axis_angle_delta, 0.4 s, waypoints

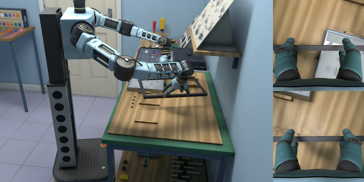R 570 -251 101, -1 49 -87, 100 1 0, 112, tips 19 -66 131, 19 67 131, -19 67 131, -19 -66 131. L 567 -28 101, 1 -49 -87, -100 -1 0, 112, tips 19 66 131, 19 -66 131, -19 -66 131, -19 66 131. Base. Camera 195 -1461 777, 11 87 -47, 99 -11 2

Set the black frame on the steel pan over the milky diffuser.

right position: 0.0 0.5 0.1; rotation: 0.98 -0.18 -0.05 0.5; index: 0.0 0.0 0.0; middle: 0.0 -0.3 0.2; ring: 0.0 0.3 0.2
left position: -0.1 -0.4 0.1; rotation: -1.00 -0.02 0.09 0.6; thumb: 0.0 0.0 0.0; index: 0.0 0.0 0.0; middle: 0.0 0.0 0.0; ring: 0.0 0.0 0.0
base: -0.9 -0.7 13.5
